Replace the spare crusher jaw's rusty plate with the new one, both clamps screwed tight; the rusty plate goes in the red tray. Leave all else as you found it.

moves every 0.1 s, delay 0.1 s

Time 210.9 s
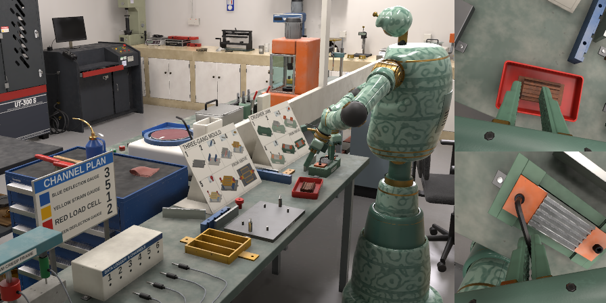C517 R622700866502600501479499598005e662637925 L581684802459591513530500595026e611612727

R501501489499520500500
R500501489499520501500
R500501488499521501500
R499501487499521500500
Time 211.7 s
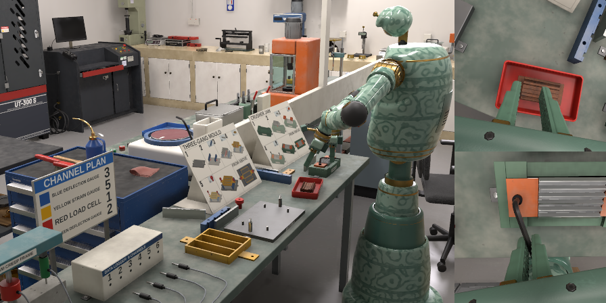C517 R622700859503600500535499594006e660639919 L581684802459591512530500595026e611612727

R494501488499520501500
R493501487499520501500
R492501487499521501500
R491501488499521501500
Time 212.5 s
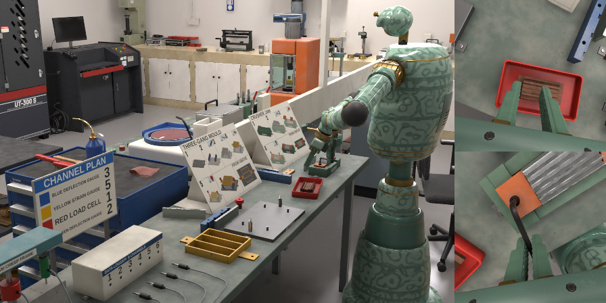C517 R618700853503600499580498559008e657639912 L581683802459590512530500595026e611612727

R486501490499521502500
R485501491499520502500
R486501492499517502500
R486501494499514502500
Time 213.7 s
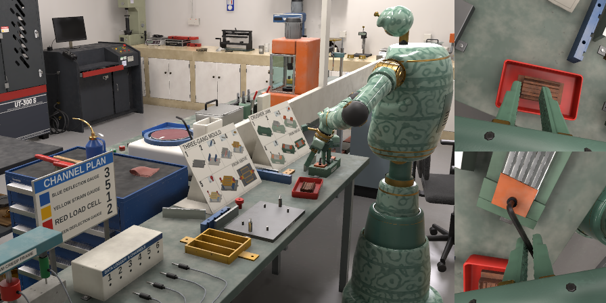C517 R613700850503600498599497515009e656639907 L582683802459590512530500595026e611612727

R495500498500489503500
R498500499500486502500
R501500500499486501500
R503500501499486501500e504504503
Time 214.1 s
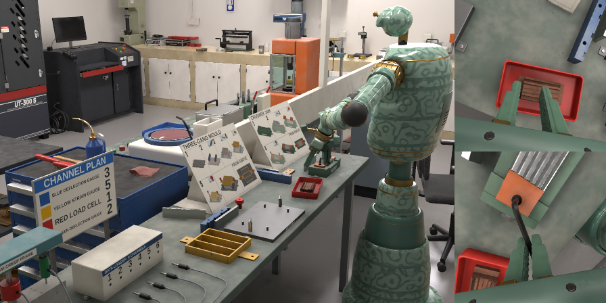C517 R613700850502600498595499532005e656639909 L581684802459591513530500595026e611612727

R505501502500487501500
R504500502500492500500
R502500501500497500500
hold
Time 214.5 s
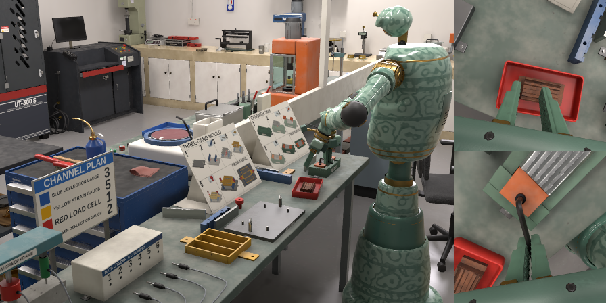C517 R615700851501600498589500546005e657640910 L581684802459591513530500595026e611612727

hold
R500499500
R500498500
R500496500
R501494500
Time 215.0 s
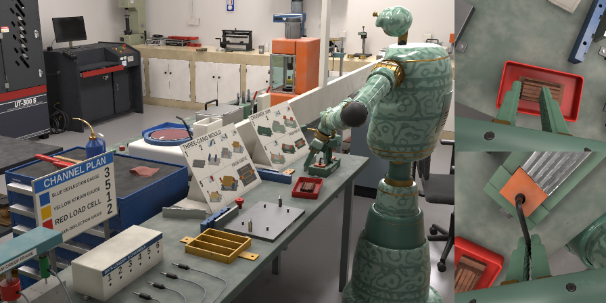C517 R615699851501600498589500546005e657639910 L581684802459591513530500595026e611612727

R501492500
R500489501499499500500 L501498503501500499500
R496482508495495503500 L501493520504503494500
R492477517490491506500 L502486538507506488500
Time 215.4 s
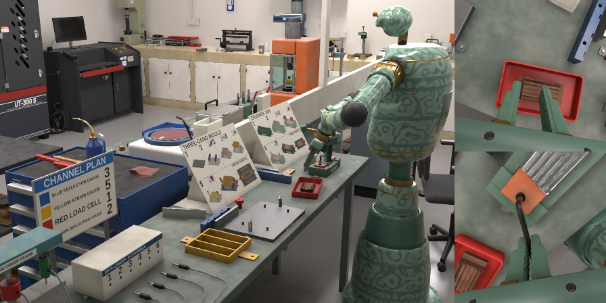C517 R614694852499600495587503548005e657638914 L581682805463592516531496595026e611613728

R489479525486488509500 L503482547508507486500
R488482530483485512500 L504481549509507486500
R487484532482484515500 L504481548510507486500
R487484533483484516500 L504480547511507486500
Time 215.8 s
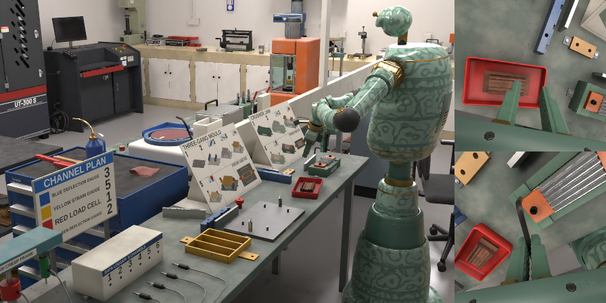C517 R610686862488596474576526560005e668639931 L583676823483594529538480590026e604621738

R486484533484485517500 L504480547511507486500
R486483533484485519500 L504480547511507487500e486517533
R487483533484486520500 L504480547511506487500
R488483531486488519500e528505512 L504479547511506487500
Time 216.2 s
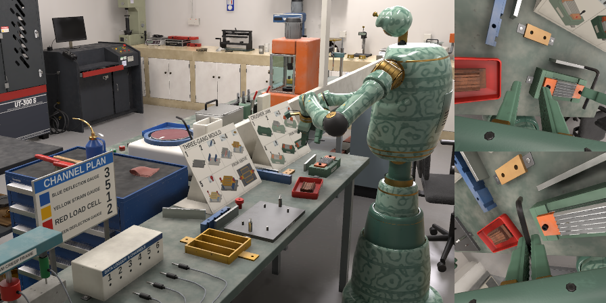C517 R604679876474581448550558565005e683640942 L584667844506590544540458581026e598628752

R492489520491493512500 L503479547512506488500
L504481547512506488500
R500500500500500501500 L506487548512506488500
L510496548510505490500
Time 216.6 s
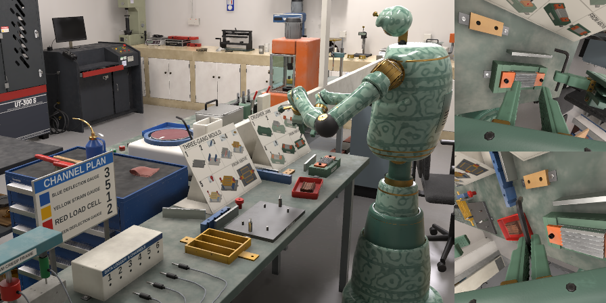C517 R601675883467570437535571561005e687641944 L586659865527578557537437568026e593633769

L514513544506502495500
L516526535503500498500
L511521519
L504509505
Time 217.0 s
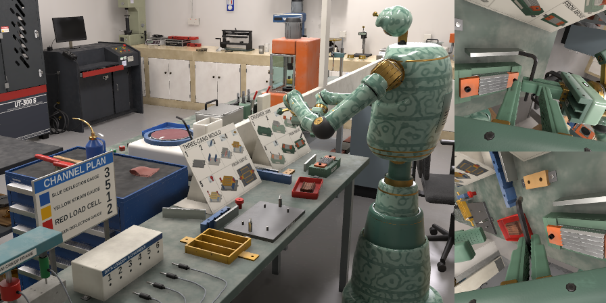C517 R601676883467571437535571561005e687641944 L592665882536571561534429562026e596640781

hold
L500500499500500501500
hold
B500502499
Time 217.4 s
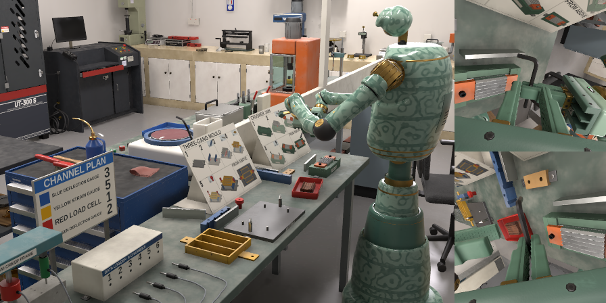C517 R601675883467571437535571562005e687641944 L592666882535571561535429562026e596640781

B500507498
B499513497
B499518495
L500500498 B499522494
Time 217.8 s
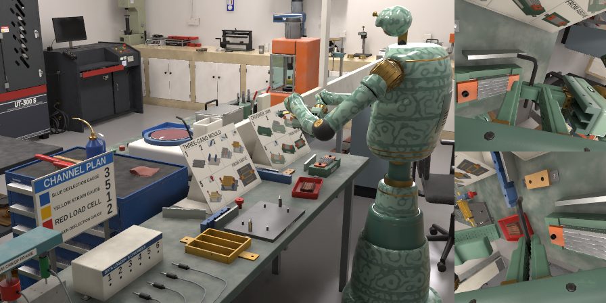C517 R600676880467570437535571561005e686641939 L591666880535571561535430562026e594640778

B498527493
B498532491
B498536490
B498540489
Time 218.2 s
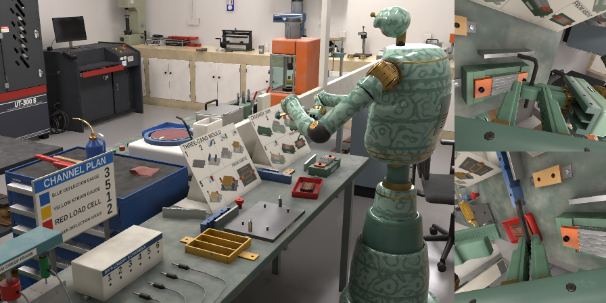C517 R595675870465571438537571560005e682641927 L586666869537571560537430561026e586640768

B498544488
B498548487
B498550486
B498552485
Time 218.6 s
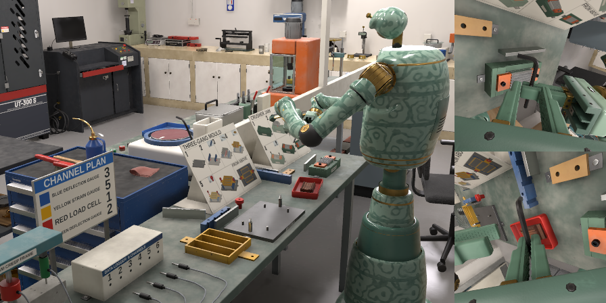C517 R587675856463571440539571559005e677641909 L578666855539571559539430559026e575640754

B497555485
B497556484
B498557484
B498558484
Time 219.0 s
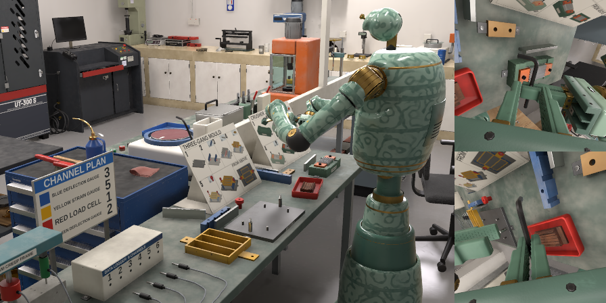C517 R578675841460571441542571557005e669641889 L569666841541571557542430557026e560640738

B497558484
B497557484
B497556485
B498555485
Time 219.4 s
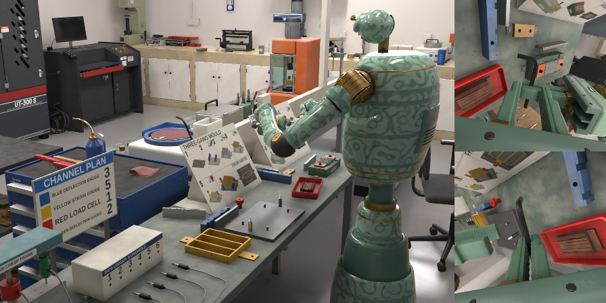C517 R566675822457571444545571555005e660641867 L557666823544571555545430555026e544640723

B498553485
B498550486
B498548487
B498545488
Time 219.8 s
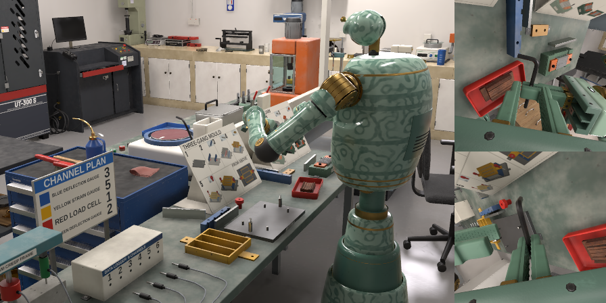C517 R556675810455571445547571553005e652641849 L547666811546571553547429553026e529640710

B498541489
B498537490
B498533490
B498529492
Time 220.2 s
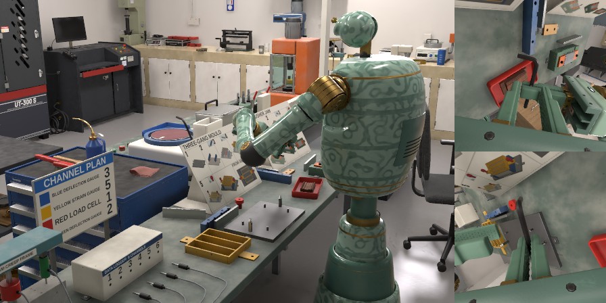C517 R548676799453571447548571552005e645641836 L539666800548571551549429552026e518640700

B499524494
B499519495
B499514496
B499509497
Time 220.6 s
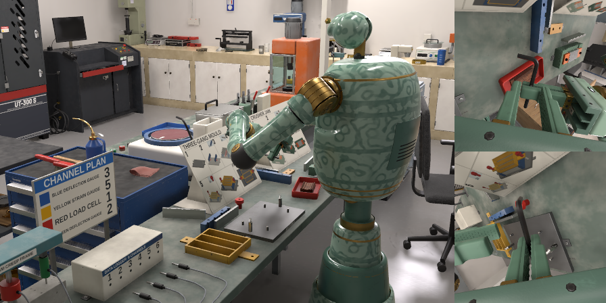C517 R543676793452571448549571551005e641641829 L534666794549571551549429551026e512640695

hold
hold
hold
hold
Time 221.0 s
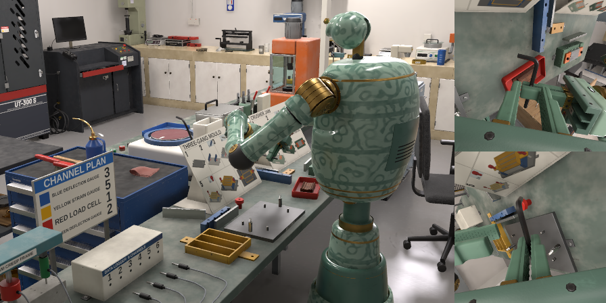C517 R542675792452571448549571550005e641641828 L533666793549571550550430551026e511640695

hold
L506508510
L512516521
L512516519501501500500
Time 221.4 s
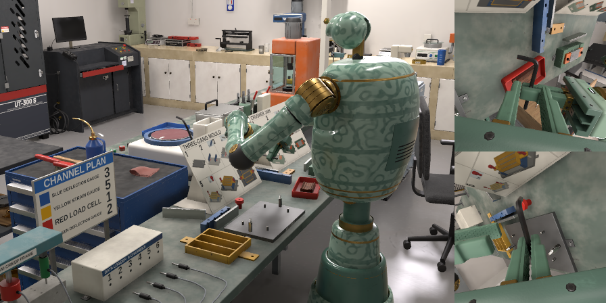C517 R542676792452571448550571550005e641641828 L536669798550571550550429551026e513642699

L509511511
L505506504
hold
hold
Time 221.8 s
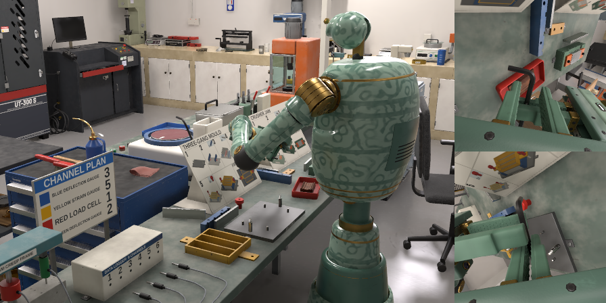C517 R542675792452571448549571550005e641641828 L538673801550570550550429550026e516643701

hold
hold
hold
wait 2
L500499499500500500474
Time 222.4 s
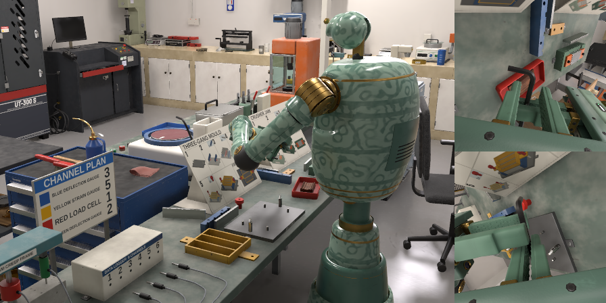C517 R542676792452571448549571550005e641641828 L538673801550571550550429550026e516643701

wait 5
R500500500500500500521
hold
L501499500
hold
hold
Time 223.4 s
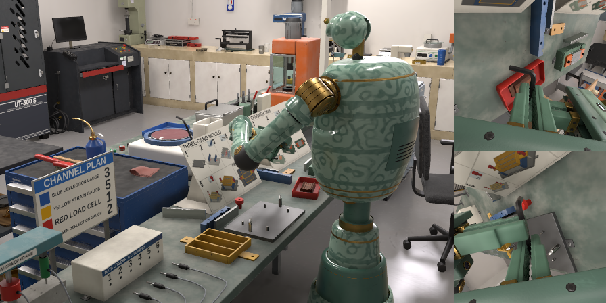C517 R542675792452571448549571550005e641641828 L538672801550571550550429550006e516643701

hold
hold
hold
R507491506
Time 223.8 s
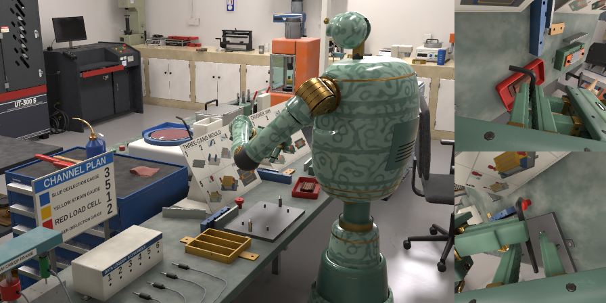C517 R542676792452571448549571550026e641641828 L538672801550570550550429550006e516643701

R518476518501500500500
R529474526504501498500 L492502491494493498500
R539486529508503496500 L478506474484482493500
R544499528512505494500 L467508461477474489500
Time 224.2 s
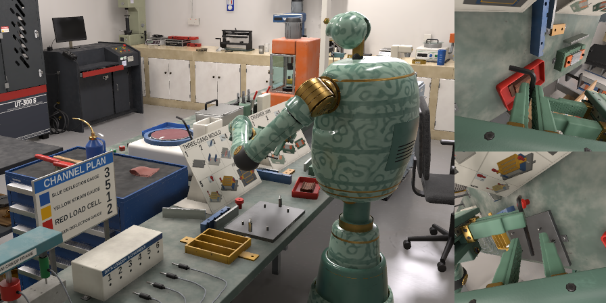C517 R554668802453575454553566553026e651634835 L534674796547574549540433563006e513642697

R545508526514506492500 L464509458476471488500
R546513526515506492500 L464509458476470489500
R547514526516506492500 L464510458477469490500
R547513526516507493500 L464510458477468491500
